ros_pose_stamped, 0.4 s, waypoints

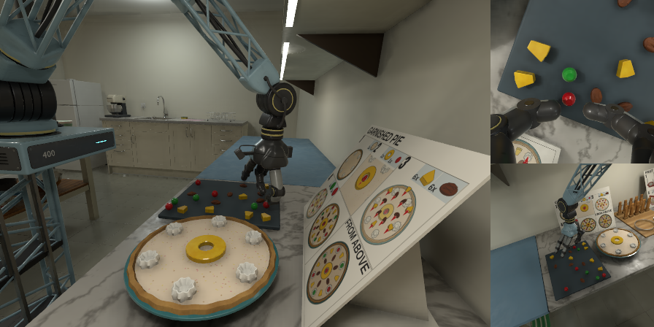R 755 5 46, -3 8 -100, -34 94 8, 27, tips 0 -26 158, 30 124 157, 0 24 160, -30 124 157. Camera 714 -603 305, -4 97 -25, 100 5 3
pose: {position: {x: 0.7549, y: 0.0050, z: 0.0463}, orientation: {x: 0.174, y: -0.984, z: -0.042, w: 0.009}}
gripper: {position: 0.0266}
thumb: {thumb_x: 0.0000, thumb_y: -0.0261, thumb_z: 0.1577}
index: {index_x: 0.0303, index_y: 0.1243, index_z: 0.1570}
middle: {middle_x: 0.0000, middle_y: 0.0237, middle_z: 0.1605}
ring: {ring_x: -0.0303, ring_y: 0.1244, ring_z: 0.1569}

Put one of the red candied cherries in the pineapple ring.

pose: {position: {x: 0.7578, y: 0.0026, z: 0.0355}, orientation: {x: 0.173, y: -0.984, z: -0.042, w: 0.009}}
gripper: {position: 0.0285}
thumb: {thumb_x: 0.0000, thumb_y: -0.0263, thumb_z: 0.1577}
index: {index_x: 0.0303, index_y: 0.1245, index_z: 0.1568}
middle: {middle_x: 0.0000, middle_y: 0.0247, middle_z: 0.1595}
ring: {ring_x: -0.0303, ring_y: 0.1245, ring_z: 0.1568}
